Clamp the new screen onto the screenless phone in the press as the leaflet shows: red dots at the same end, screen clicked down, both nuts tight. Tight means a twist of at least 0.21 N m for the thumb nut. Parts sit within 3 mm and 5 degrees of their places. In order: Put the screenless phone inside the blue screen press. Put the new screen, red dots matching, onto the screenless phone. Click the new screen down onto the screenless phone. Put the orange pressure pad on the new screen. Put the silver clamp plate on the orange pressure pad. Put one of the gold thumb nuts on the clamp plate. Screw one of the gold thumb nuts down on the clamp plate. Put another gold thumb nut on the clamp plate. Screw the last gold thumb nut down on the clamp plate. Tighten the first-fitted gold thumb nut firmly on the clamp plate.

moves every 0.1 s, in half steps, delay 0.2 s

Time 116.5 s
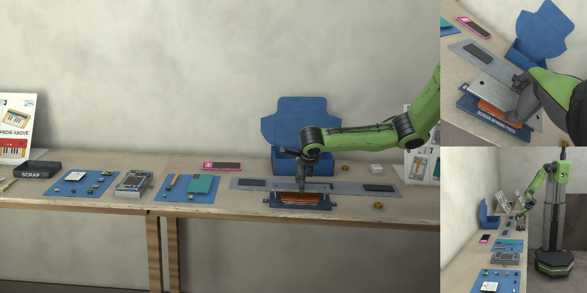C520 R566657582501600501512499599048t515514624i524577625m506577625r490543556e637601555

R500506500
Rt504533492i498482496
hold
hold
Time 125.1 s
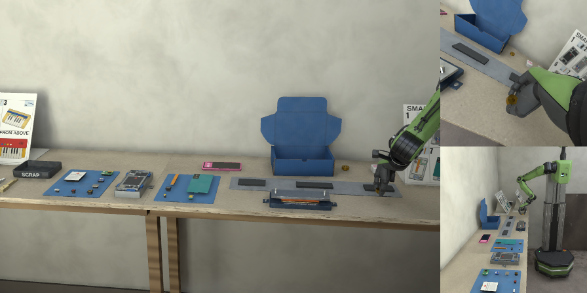C520 R629653573490599506515496599021t516530624i524565625m506566626r490540559e678561577

Rr500501498
hold
hold
R473496501502496499500
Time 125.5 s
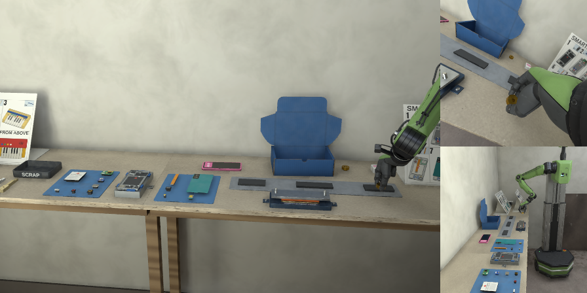C520 R628652573490599506515495599020t516530624i524565625m506566625r490542556e677561577

R444490505506492500500
R418484508510488498500
R404480511510488498500
R396480512510488498500
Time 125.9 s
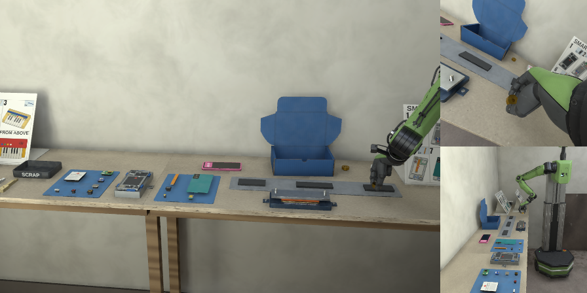C520 R621651574490599509512493599020t516530624i524565625m506566625r490542556e675567576

R394478513508490497500
R394478513506492498500
R394476513504494499500
R396478512501496497500
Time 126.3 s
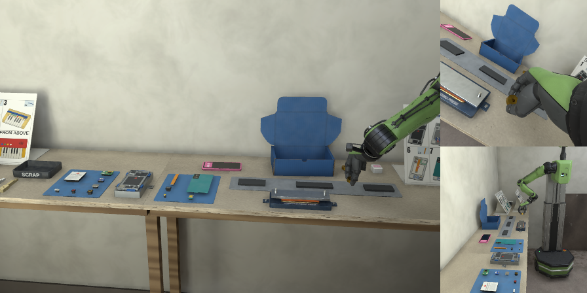C520 R602647576491599513504487599020t516530624i524565625m506566625r490542556e669577573

R394478513499498496500
R395478515495500493500t500521493r500501500
R395476515495498493500
R395476515491496493500
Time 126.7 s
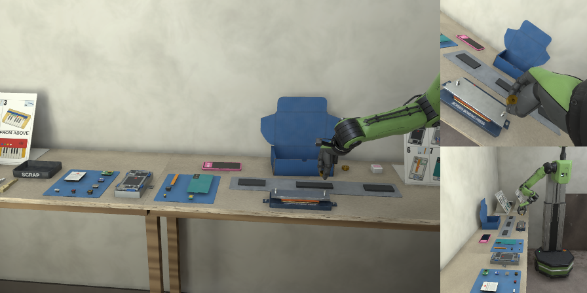C520 R578642579494599513501487599020t516530624i524565625m506566625r490542556e650592565

R395476515489496493500
R395476515487494494500
R402478512487492494500
R437484508492494496500
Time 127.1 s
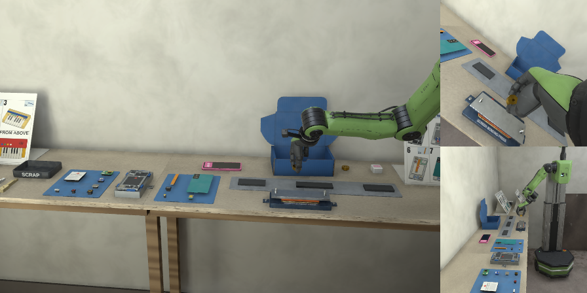C520 R559638581499600507499493600020t515530624i524564625m506566625r490543556e634596559

hold
Rt500518494i499493498m500488495
Rt500515496i499494499m500490496
hold
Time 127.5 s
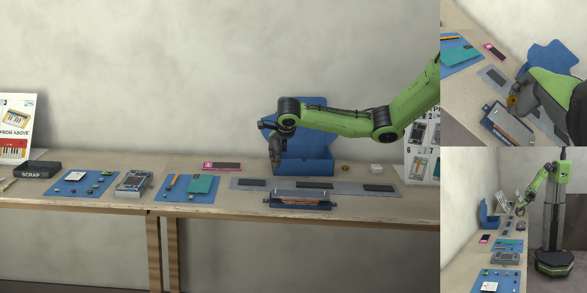C520 R545636583502600501495499600020t515530624i524564625m506566625r490543556e620596555

hold
R497504499500500500500
R500518500e500518500
R502534499e500536500
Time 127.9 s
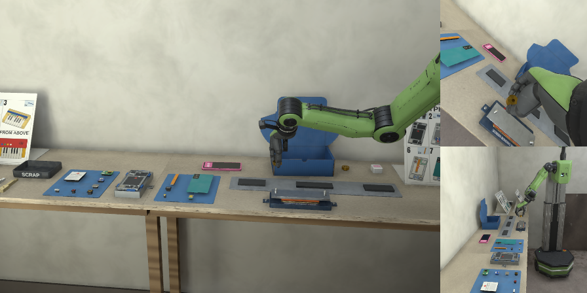C520 R545636583502600501495499600021t515529625i524564626m506566625r490543556e620596555

R502548499e502548499
R497552499e501548497
R497554499e501548497
R499546498e500546500
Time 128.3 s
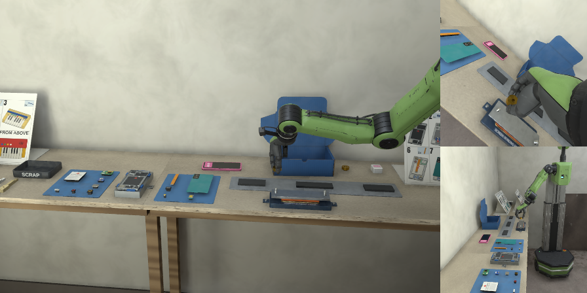C520 R545643583502600501495499600021t515529625i524564626m506566625r490543556e620604555

R499532498e499542503
hold
R500502500
hold
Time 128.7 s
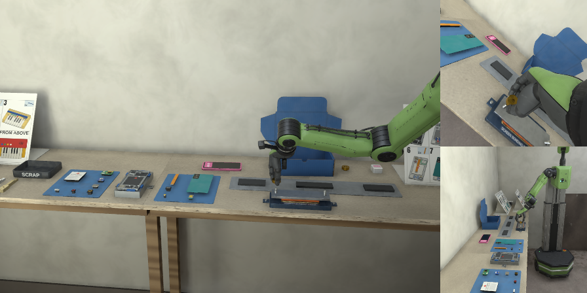C520 R545652583502600501495499600021t515529625i524564626m506566625r490543556e620612555

hold
hold
hold
hold
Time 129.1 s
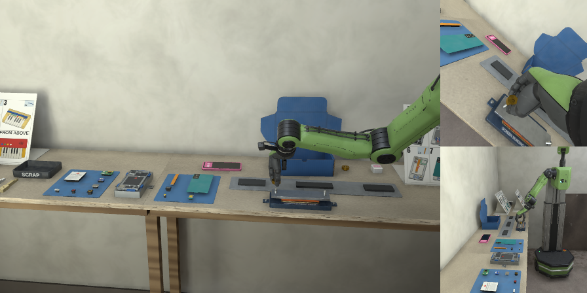C520 R545652583502600501495499600021t515529625i524564626m506566625r490543556e620612555

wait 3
R500506500500498500500
R500514500
R502516499
R500510500501498502500
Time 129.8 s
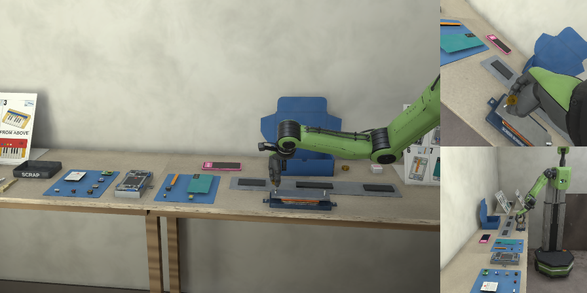C520 R545653583502600501494499600021t515529625i524564626m506566625r490543556e621613555

R500506500
R499502498500500500500
hold
hold
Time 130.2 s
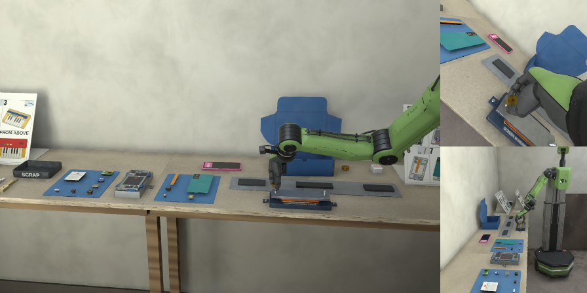C520 R545655583501600501493499600021t515529625i524564626m506566625r490543556e621613555

Rt501516495i499495498m500489495
R500498500
hold
hold
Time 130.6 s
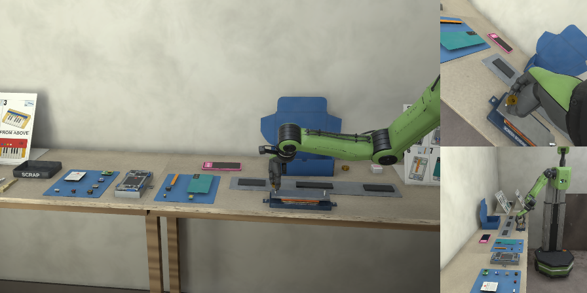C520 R545655583502600501493500600021t515529625i524564625m507565625r490543556e621613555

hold
R500500500501502502500
R501502502
R500504500
R500506500
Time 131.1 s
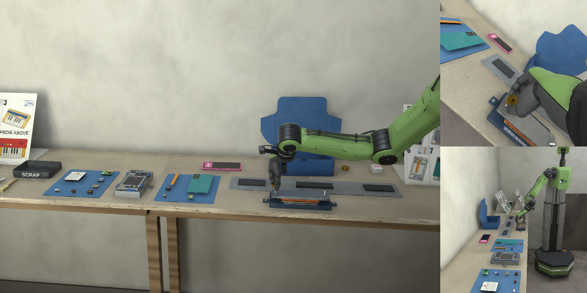C520 R545655583501600501494499600021t515529625i524564625m507565625r490543556e621613555

R500506500
R500504500500500500500
hold
hold
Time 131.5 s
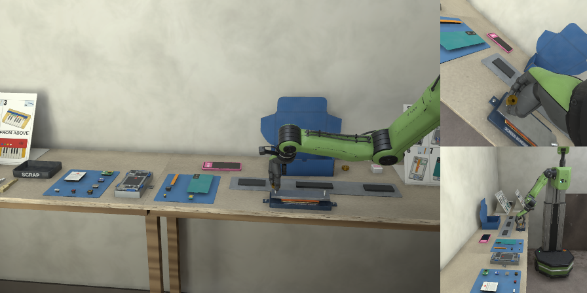C520 R545656583501600501494500600021t515529625i524564625m507565625r490543556e621613555

hold
R502504499
R502508499
R500510500499500503500
R499510498
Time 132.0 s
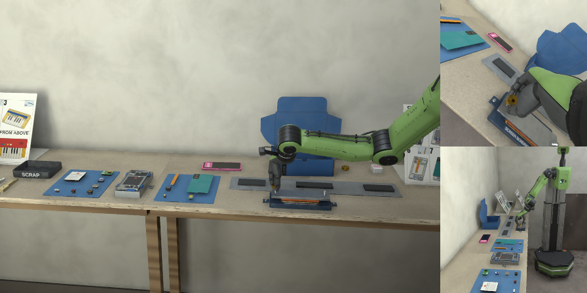C520 R545657583501600500494500600021t515529625i524564625m507565625r490543556e621613554

hold
hold
hold
R501498502494528502500
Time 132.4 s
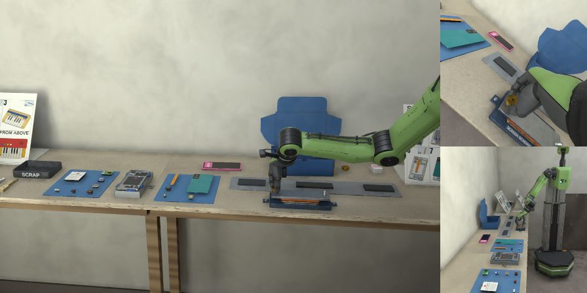C520 R545659583499600500494500600021t515529625i524564625m507565625r490543556e622614554

R501498504491556503500
R501498504490572502500t501518495
R501498502492568501500t501517495i499496499m499490496
R500498500496542501500t501519494i499495499m499489496
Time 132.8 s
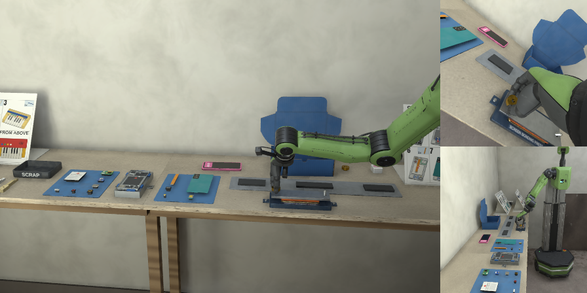C520 R545659583498600497513504599021t515528625i524564625m507565625r490543556e618613553

R500498500498516501500t502521493i499494498m499488495
Rt502519494i499495499m500489496
R500498500500500500500t501518495i499496499m500490496
Rt501515496m500492497
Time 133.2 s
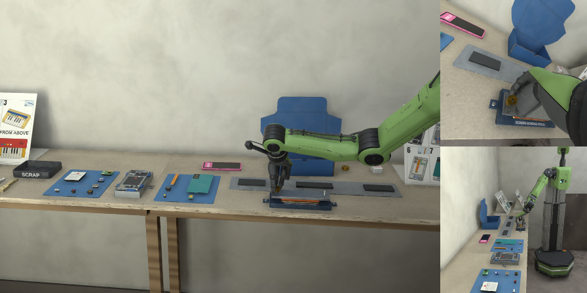C520 R545659583496600494544507589021t515528625i523564625m506565624r490543556e610611550

Rt500505499i500499500m499497499
Rt500499500i500501500m499501500
Rt500498500i500502500m500502500
Rt500497500i500504500m500504500
Rt500497500i500504500m500504500
Rt500493499i500507500m500507500r500498504
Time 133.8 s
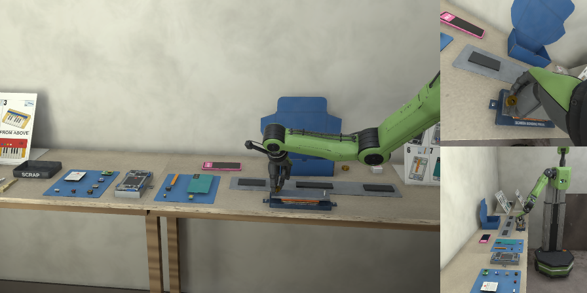C520 R545658584496600494544507590025t515525625i523565625m506566624r490543556e610611550

Rt500495499i500506500r500499505
Rr500499505
Rm500501501r500499506
R499500498500498500500
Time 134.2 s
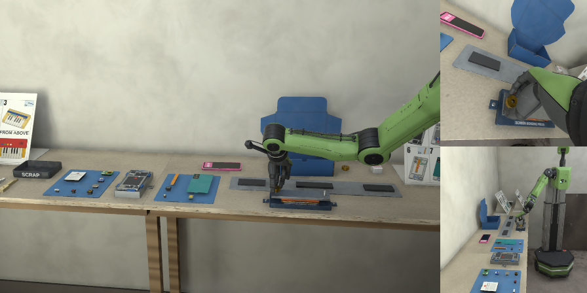C520 R545658584496600494544507590037t515520624i524572625m506573624r490542559e610611550

R502500499502486499500r500499504
R504500499504474499500
R504500499504470499500i500501500
R501500497504468499500
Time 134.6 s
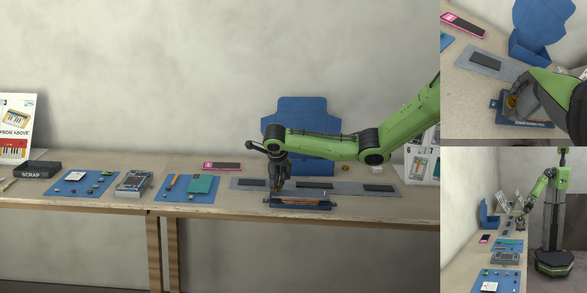C520 R545659583496600494541507591039t515519624i524573625m506574625r490541565e611612550

R499500498504468499500
R497500499506468498500
R499500498506468498500
R499500498506468498500
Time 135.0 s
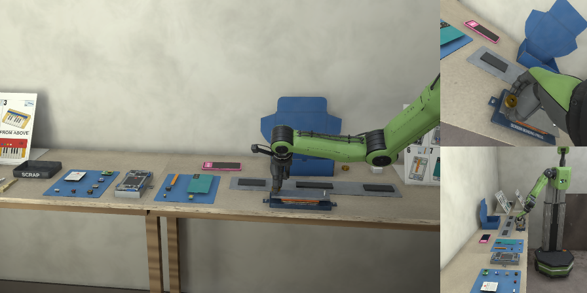C520 R546659583498600496516504599040t515519624i524574625m506574625r490540566e618613553

R499500498506468500500
R499500496506472500500
R500498487502482499500
R501498480
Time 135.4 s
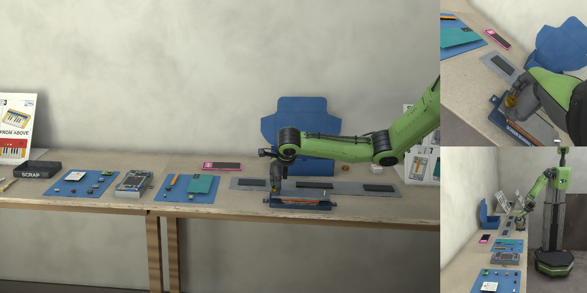C520 R546659583500600501493499600040t515519624i524574625m506574625r490540566e623614555

R511500483500500500500
R521502493502504499500
R526502497i500497500
R526500495502502499500i500495500
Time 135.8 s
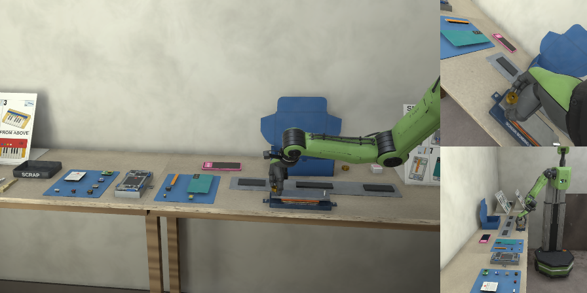C520 R547658581500600501488499599041t515519624i524577625m506574626r490540566e626615555

R523500487i499494500
R517498481i499493500
R505498477498498501500
R494500477496498501500i500494499
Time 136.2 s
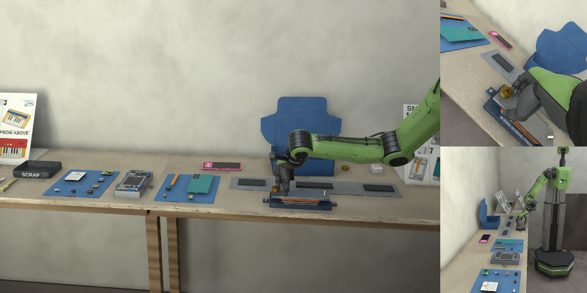C520 R552659580500600503490497599041t515519624i524576626m506574626r490540566e629615556

R484500480496496501500
R477498483496496501500
R467498486496494501500
R460498489494494502500
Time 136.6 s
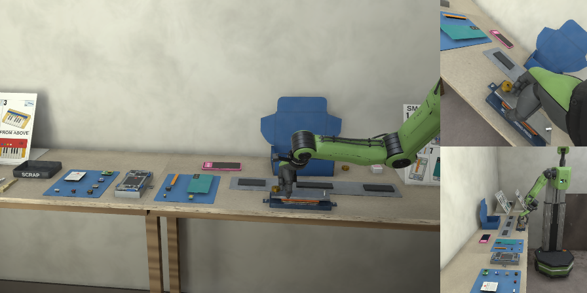C520 R553658576500600501489499599040t515519624i521575625m506574626r490540566e629616554

R454498489495492504500i505498500
R456500495496492501500i505506502
R460504502i504508502m501504501
R465508510496494501500i501505500m502509502
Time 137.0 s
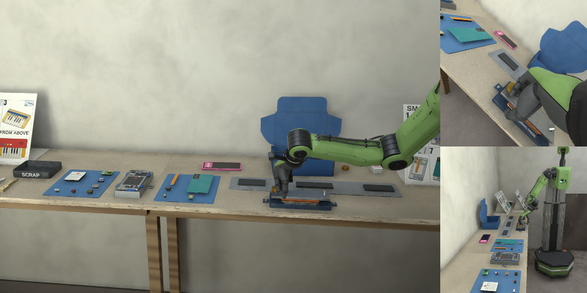C520 R547657573500600498487502599033t515519624i523567624m505568624r490540566e624616552

R473510514i499503500m502512503
R481510519500500500500m502515504
R492508524m502517504
R502508529502502499500m501517505
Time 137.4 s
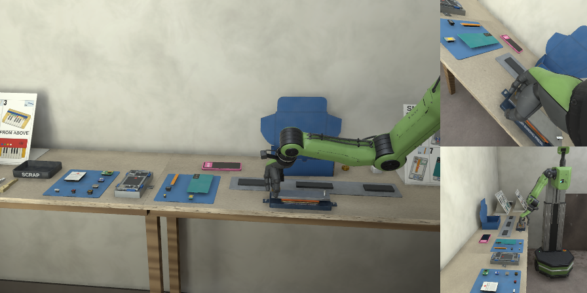C520 R542657574499600496484503599035t515519624i525573625m506565622r490540566e621616551

R513508525504504499500m500515504
R521504516504506499500
R522500507m499495499
R522500503504502501500m499491498
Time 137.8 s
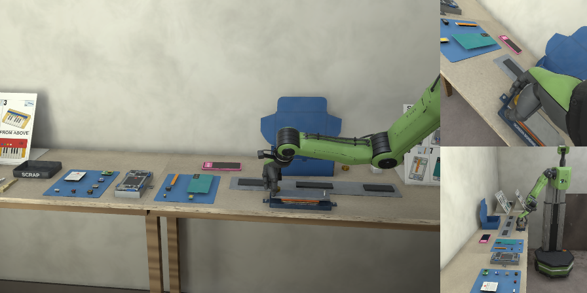C520 R542659580500600498486502599044t515519624i524574625m508583627r490540566e621615553

R524502502504502499500
R525500504504504499500m499495499
R527502499
R528500494502504499500i498497500
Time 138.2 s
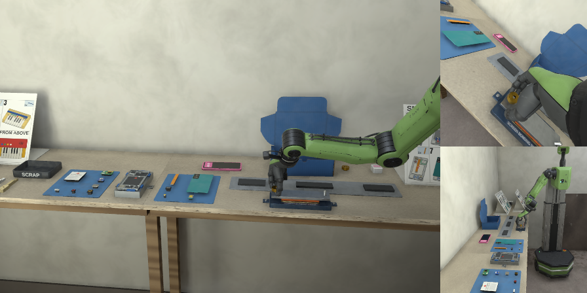C520 R547659581500600501488499599042t515519624i525576626m507576626r490540566e626615555

R525500487502502499500i498495499
R519500482i498494499
R509500478498498501500i499494499
R498500477
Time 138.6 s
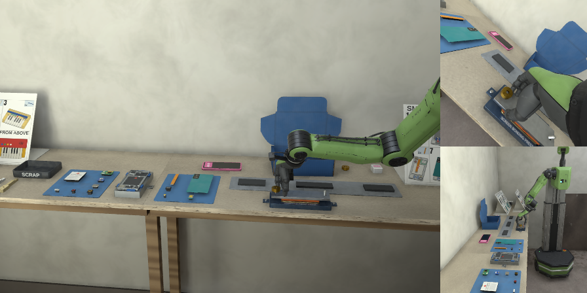C520 R552659579500600502490498599041t515519624i523576626m506574625r490540566e630615556

R487498477496496499500
R479498482496494499500i501497500
R472500487496494501500i502498500
R463500492495494504500i504498500
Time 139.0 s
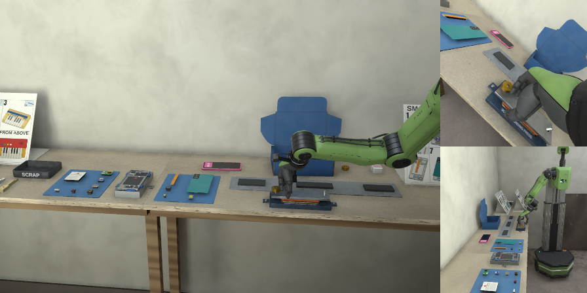C520 R552659576501600500489500599039t515519624i521573625m506574625r490540566e629616554

R460500495i504504501
R463504498496496501500i504509502
R461504503496494501500i503511502m501505501
R462506507496494501500i502510501m502510503
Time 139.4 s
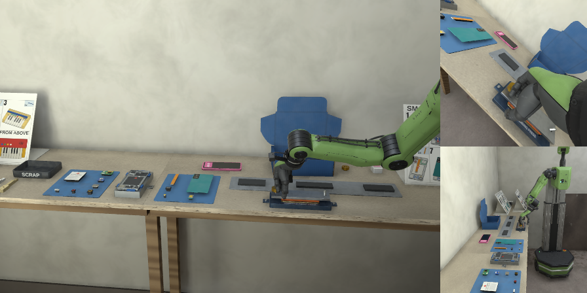C520 R549658574500600498487502599033t515519624i522564624m504570624r490540566e626616553

R468508512i500504500m502513504
R476508517i499500500m503516505
R487508524500500500500m503518505
R499510528502502499500i499498500m502518504
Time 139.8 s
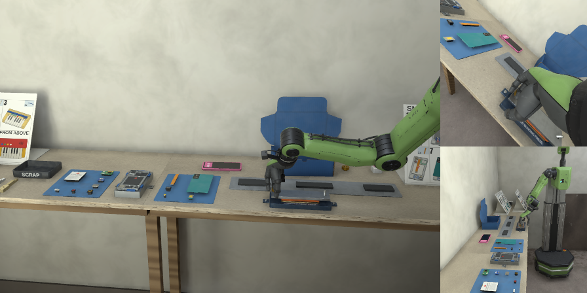C520 R541657574498600496484503599036t515519624i525576625m506565622r490540566e620616551

R511508526504504499500m501514503
R519504517504504499500m499503501
R521500505504504499500m498493499
R522500503504504499500m498491498
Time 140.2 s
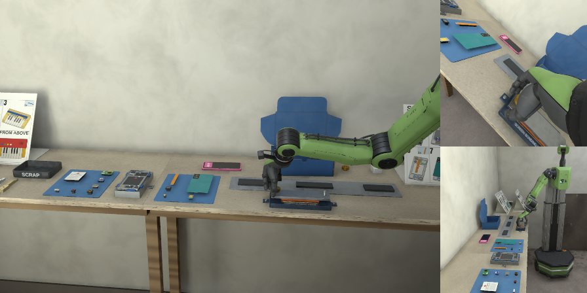C520 R541659579499600498485502599044t515519624i524574625m508583627r490540566e620615552

R525500504m499492498
R525500504504502499500
R527500499504502499500m500495499
R528500494502504499500m500498500
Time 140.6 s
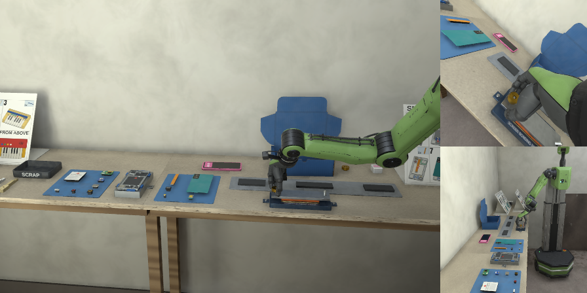C520 R546659581500600501488499599042t515519624i525576626m507576626r490540566e625615555

R526502489502502499500i498496499
R522500484i498494499m500501500
R512500479i498493499
R502498476498498501500i500494499
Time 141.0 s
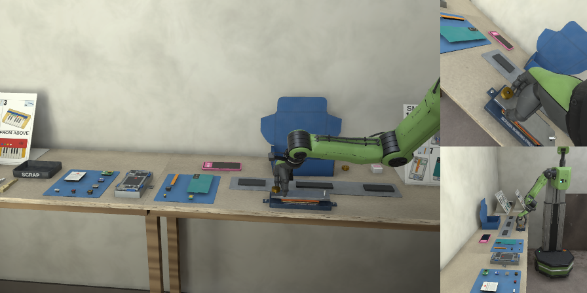C520 R552659580500600502489498599041t515519624i524578626m507573625r490540566e630615556

R490500478496496501500i500496500
R482500481496496501500i501496500
R483498487
Ri502498500
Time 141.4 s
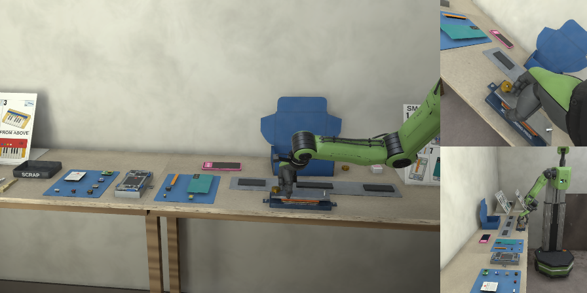C520 R553659576500600501489499599039t515519624i521573625m507574625r490540566e630616554

R486500497i502501500
R489502500500498500500i503505501
Ri503507501
R492502501500498500500i504509501
